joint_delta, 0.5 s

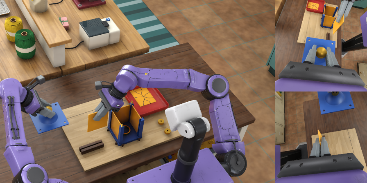R joints 125 16 81 87 116 71 -44, 454 124 221, 2 58 -82, 100 0 2, 7. L joints 137 53 54 72 10 -113 143, 531 287 247, -2 -64 -77, -100 4 0, 33. Torso joints 640. Camera -581 657 1566, 58 -39 -71, -47 -88 10

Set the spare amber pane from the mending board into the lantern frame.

R537711502635496593428493 L501501500500500500501482
